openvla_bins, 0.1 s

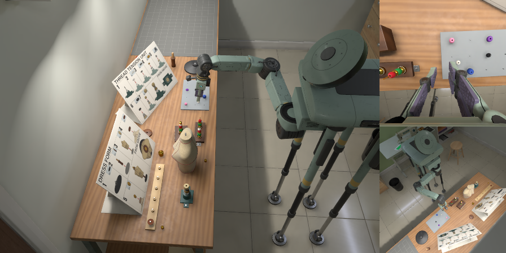R 51 -170 1813, -11 63 77, 11 -76 64, 27. Base. Camera 1360, -2 -66 -75

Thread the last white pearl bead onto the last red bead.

128 125 142 127 129 126 57 128 128 128
